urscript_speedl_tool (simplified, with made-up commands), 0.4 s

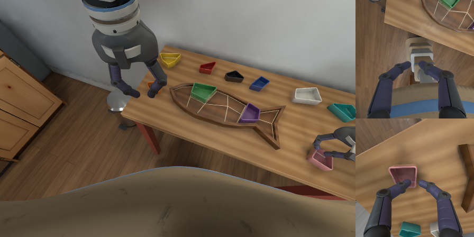R 534 525 136, 4 100 -3, -69 5 72, 15, tips 0 -16 146, 0 16 147. L -77 257 195, 0 100 0, 100 0 0, 16, tips 0 17 146, 0 -16 147. Base. Head 0 63. Camera 1451, 0 89 45, 100 0 0

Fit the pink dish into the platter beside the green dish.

right: speedl(in_tool([0.000, 0.003, 0.002, 0.00, 0.00, 0.00]), a=5)
right: rq_move(225)
right: set_thumb([0.000, 0.000, 0.000])
right: set_index([0.000, 0.000, 0.000])
left: speedl(in_tool([-0.001, 0.000, 0.000, 0.00, 0.00, 0.00]), a=5)
left: rq_move(222)
left: set_thumb([0.000, 0.000, 0.000])
left: set_index([0.000, 0.000, 0.000])
set_base([0.000, 0.000, 0.000])
set_head([0.00, 0.00])
